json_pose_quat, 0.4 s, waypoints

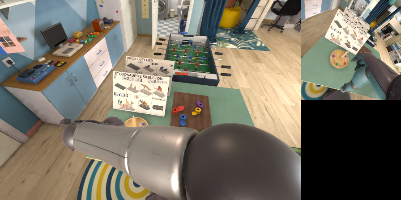R 201 424 292, 0 0 -100, 100 0 0, 62, tips 15 -7 124, 15 96 125, 6 43 74, -10 40 66, -21 39 61. Base. Camera 3 173 811, 63 24 -73, 36 -93 0
{"arm": {"position": [0.201, 0.424, 0.292], "rotation": [0.000, -0.706, -0.708, -0.001], "gripper": 0.062, "thumb": [0.015, -0.007, 0.124], "index": [0.015, 0.096, 0.125], "middle": [0.006, 0.043, 0.074], "ring": [-0.010, 0.040, 0.066], "little": [-0.021, 0.039, 0.061]}, "base": [0.000, 0.000, 0.000]}

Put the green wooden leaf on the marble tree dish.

{"arm": {"position": [0.287, 0.395, 0.269], "rotation": [0.000, -0.625, -0.780, -0.002], "gripper": 0.039, "thumb": [0.015, 0.009, 0.124], "index": [0.015, 0.082, 0.125], "little": [-0.021, 0.039, 0.060]}}
